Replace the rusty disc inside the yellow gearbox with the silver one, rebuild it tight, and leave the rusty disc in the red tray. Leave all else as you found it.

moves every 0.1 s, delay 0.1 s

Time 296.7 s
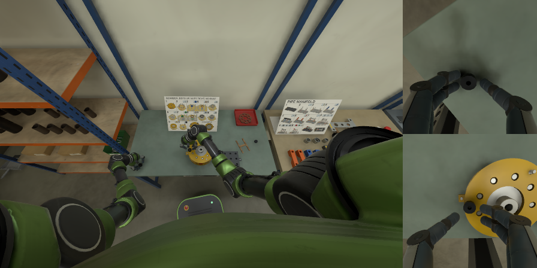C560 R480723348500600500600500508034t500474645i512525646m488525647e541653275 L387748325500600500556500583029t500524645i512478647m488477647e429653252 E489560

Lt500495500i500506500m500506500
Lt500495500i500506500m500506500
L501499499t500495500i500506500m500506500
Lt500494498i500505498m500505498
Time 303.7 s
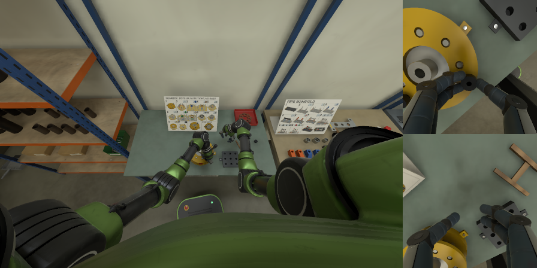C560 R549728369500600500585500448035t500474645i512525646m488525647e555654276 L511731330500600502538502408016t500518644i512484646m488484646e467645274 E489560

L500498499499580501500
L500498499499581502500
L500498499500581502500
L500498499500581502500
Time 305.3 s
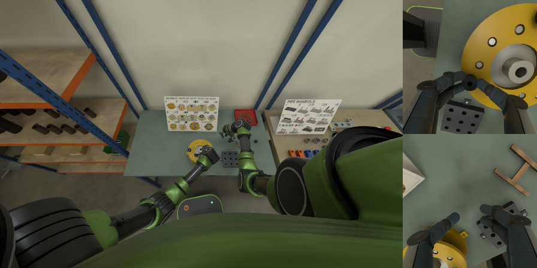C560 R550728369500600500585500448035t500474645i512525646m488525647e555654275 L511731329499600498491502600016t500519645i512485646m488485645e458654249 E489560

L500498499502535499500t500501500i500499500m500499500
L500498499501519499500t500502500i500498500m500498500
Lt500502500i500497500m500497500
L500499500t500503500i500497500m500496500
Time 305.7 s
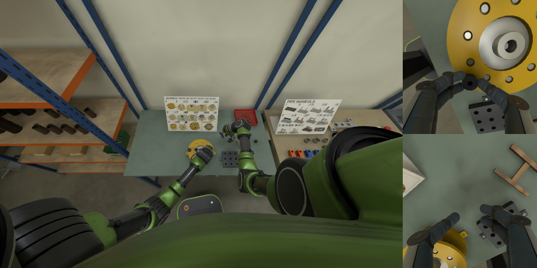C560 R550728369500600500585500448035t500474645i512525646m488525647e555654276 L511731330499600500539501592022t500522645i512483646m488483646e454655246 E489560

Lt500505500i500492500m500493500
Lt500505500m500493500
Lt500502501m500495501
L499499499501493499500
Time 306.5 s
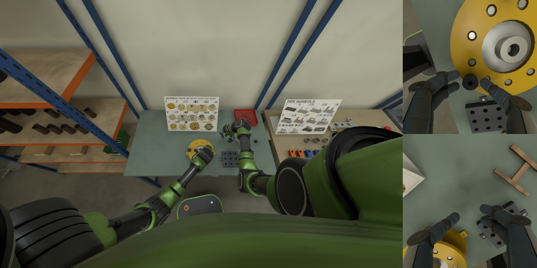C560 R550728369500600500586500448035t500474645i512525646m488525647e555654276 L511731330500600499522501598034t500526646i512474647m488475647e455655247 E489560

L501496500501426500500
L501497500501421501500
L500497500501420502500
L500498500501419502500
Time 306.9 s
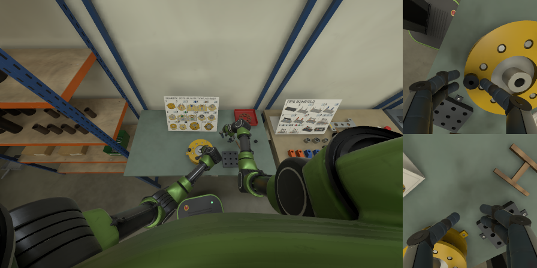C560 R549728369500600500585500448035t500474645i512525646m488525647e555654276 L511730329502600499438502579035t500526646i512475647m488474647e465651256 E489560

L499498500500419502500
L499498500499419501500
L498497499499420501500
L498497499499420501500
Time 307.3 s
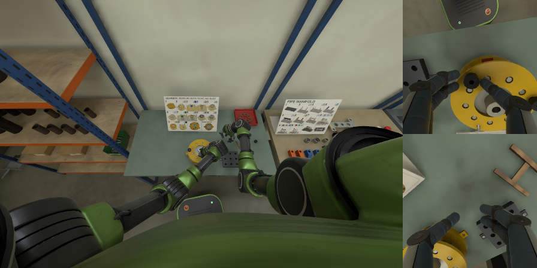C560 R549728369500600500585500448035t500474645i512525646m488525647e555654276 L511730330501600501400501501035t500526646i512475647m488474647e475644269 E489560

L498498498498420500500
L498498498498419500500
L498499498498419499500
L498498498498419499500
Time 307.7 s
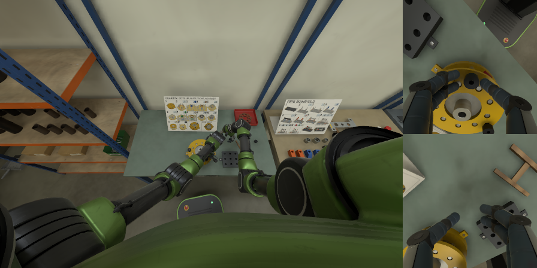C560 R549728369500600500585500448035t500474645i512525646m488525647e555654275 L511730330500600502437501423035t500526646i512475647m488474647e475639278 E489560

L498498498499419499500
L499499498499419499500
L499499497499419498500
L500499497499419498500
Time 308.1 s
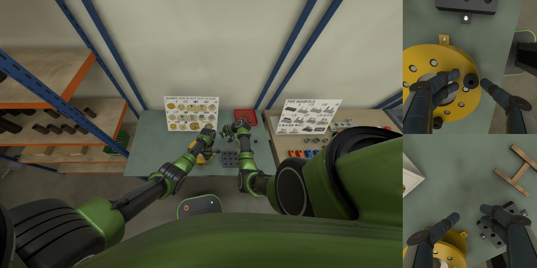C561 R549728369500600500586500448035t500474645i512525646m488525647e555654275 L511730330498600501521502402035t500526646i512475647m488474647e467644274 E489560

L500499497500419497500
L500498498500419498500
L500499498501419498500
L500499498501419498500
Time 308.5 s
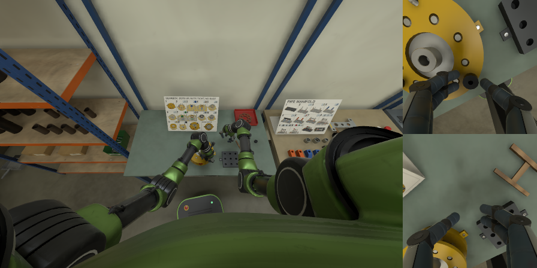C560 R549728369500600500586500448035t500474645i512525646m488525647e555654276 L510730330498600500584502445035t500526646i512475647m488474647e460650265 E489560

L500501498502422498500
L501501498502428498500
L502501499503435498500t500496500i500504500m500503500
L502499500503450498500t500494500i500506500m500505500
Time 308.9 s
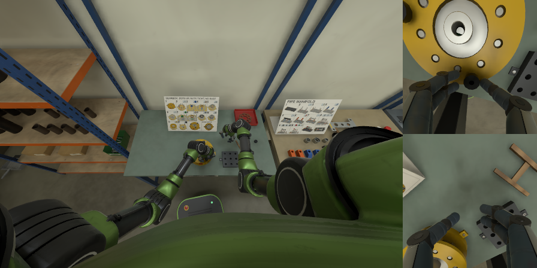C560 R550728369500600500585500448035t500474645i512525646m488525647e555654276 L510731329497600498596503529035t500526646i512475647m488474647e454655251 E489560

L502499500503467498500
L501499500502482498500t500500499i500506500m500505500
L500499499501492499500i500506499m500505500
Li500506500m500505500
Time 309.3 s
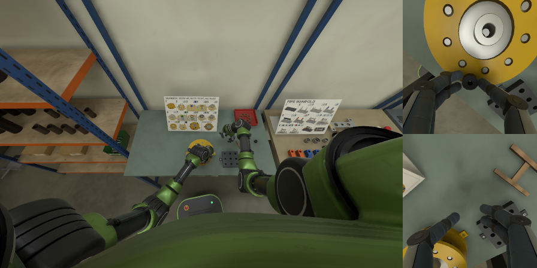C560 R549728369500600500585500448035t500474645i512525646m488525647e555654276 L511731330500600500573501568025t500522646i512480647m488479647e452655247 E489560

Lt500501500i500506500m500505500
Li500500499m500505500
Li500499499m500505500
Lt500496499i500505498m500503499
Lt500485495i500514496m500511495
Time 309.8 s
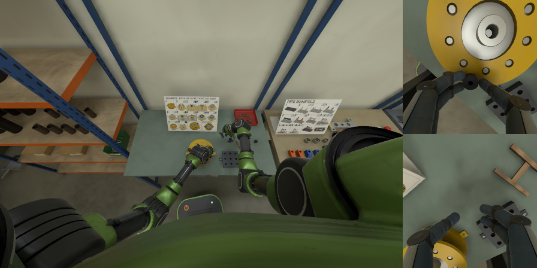C560 R549728369500600500585500448035t500474645i512525646m488525647e555654276 L511731330500600500571500570021t500523645i512484646m488485647e452656246 E489560

Lt500473488i500523491m500520490
L500499500500508500500t500467482i500529486m500527486
L500499499500525500500
L500499499500541500500
L499499499500556500500t500469484
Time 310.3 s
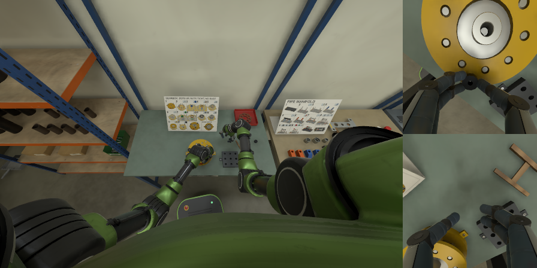C560 R549728369500600500586500448035t500474645i512525646m488525647e555654276 L511731329499600500584501554016t500520644i512486646m488486646e453655248 E489560

L499499500500567499500
L500499500500575498500
L500499500500579498500
L500499500499580498500
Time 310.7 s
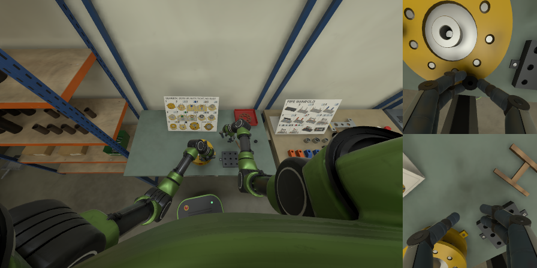C560 R549728369500600500586500448035t500474645i512525646m488525647e555654276 L510731330498600500599502490016t500520644i512486646m488486646e455654255 E489560

L500499500499581499500
L501499500498581499500i500529485
L501499499498581500500
L501499499498580500500
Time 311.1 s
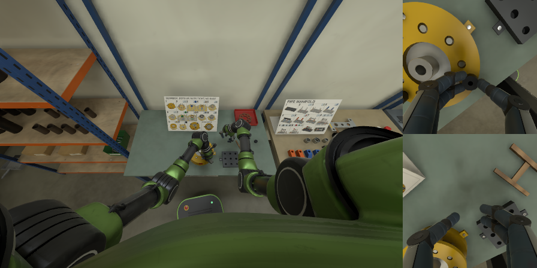C560 R550728369500600500585500448035t500474645i512525646m488525647e555654276 L511731330500600501545501410016t500520644i512486646m488486646e465646273 E489560

L501499499499580501500
L501498499499581501500
L501498498499581501500
L501499498499581501500
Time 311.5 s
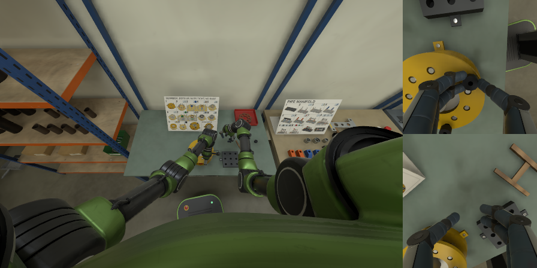C560 R550728369500600500586500448035t500474645i512525646m488525647e555654276 L511731330501600501469501405016t500520644i512487646m488487646e472640279 E489560

L500499498500581502500
L500499498501581502500
L500499498501581502500
L500499498501581502500
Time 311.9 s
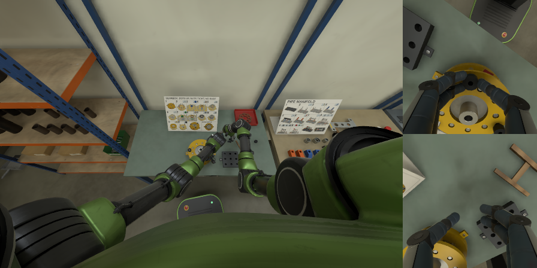C560 R550728369500600500586500448035t500474645i512525646m488525647e555654275 L511731330502600500403502475016t500520644i512487646m488487646e476642272 E489560

L500499498501581501500
L500499498501581501500
L499499498502582501500
L499499498502582500500
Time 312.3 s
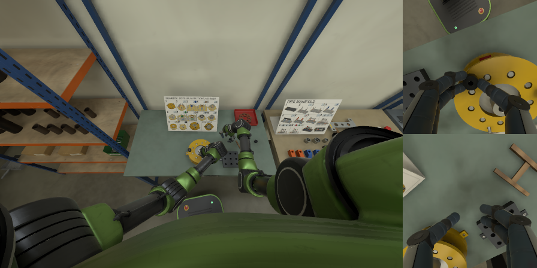C560 R550728369500600500586500448035t500474645i512525646m488525647e555654276 L511731329501600498420502560016t500520644i512487646m488487646e468650259 E489560

L499499498502582500500
L499499498502577500500
L499499499503572499500m500524488
L499499499503564499500t500476489i500522489m500519492
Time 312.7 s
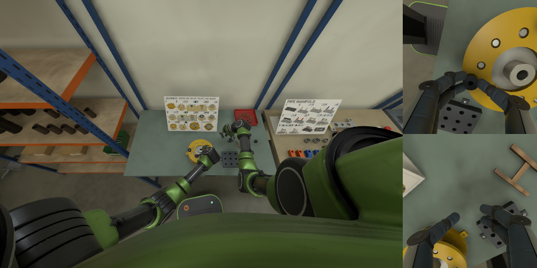C560 R550728369500600500586500448035t500474645i512525646m488525647e555654276 L511731329499600497485503599016t500520644i512487646m488487646e460654251 E489560

L499499499503548498500t500491497i500508497m500507498
L500499499503531499500t500501500i500499500m500499500
L500499500502516499500t500502500i500498500m500498500
L500499500t500503500i500497500m500497500
